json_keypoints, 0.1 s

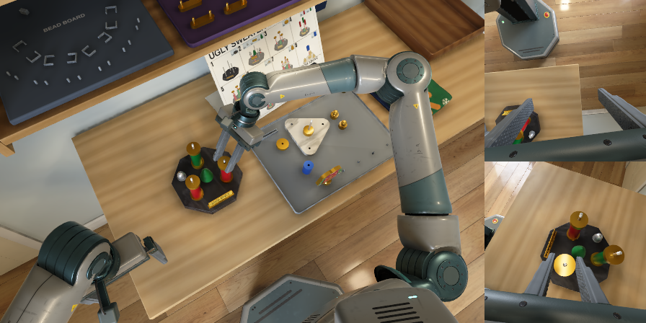R 591 -28 145, -7 45 -89, 99 16 0, 41. L 405 298 312, 0 0 -100, 0 100 0, 128. Base. Camera 204 151 1054, 36 -22 -91, -55 -84 -1
{"right": {"points": [599.6, -81.8, 251.7, 560.7, -32.6, 145.0, 620.7, -23.1, 144.8]}, "left": {"points": [405.0, 298.0, 431.7, 404.8, 372.0, 311.7, 405.0, 224.0, 311.7]}, "base": [0.0, 0.0, 0.000]}

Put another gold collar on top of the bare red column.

{"right": {"points": [599.6, -82.2, 242.7, 580.5, -29.9, 135.9, 601.2, -26.6, 135.9]}, "left": {"points": [405.2, 298.1, 431.6, 404.9, 372.1, 311.6, 405.0, 224.1, 311.6]}, "base": [0.0, -0.2, 0.000]}
